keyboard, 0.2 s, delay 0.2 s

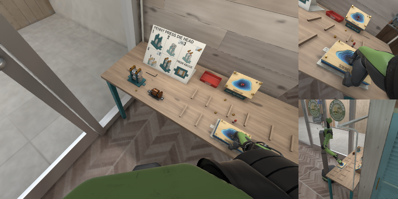R 464 750 182, -15 99 2, 58 7 81, 17, tips 16 24 106, 17 69 108, 6 44 73, -10 40 65. Base. Head -8 58. Camera 782, 0 85 53, 100 0 0

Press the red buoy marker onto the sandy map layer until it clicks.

> r16 w1 k2
